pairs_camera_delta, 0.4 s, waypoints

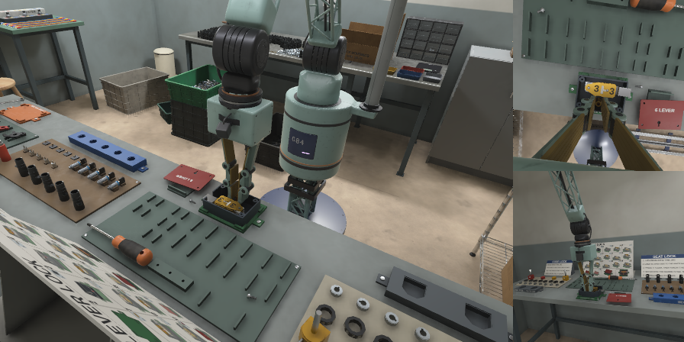R -46 51 785, -5 83 56, -85 -33 41, 16. Base. Camera 1386, 5 -83 -56

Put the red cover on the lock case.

position x=-13 y=-23 z=-4 rotation rx=+0.4 ry=+0.6 rz=-0.1 grip=+40 | base forward=+0 left=+1 turn_left=+0.0
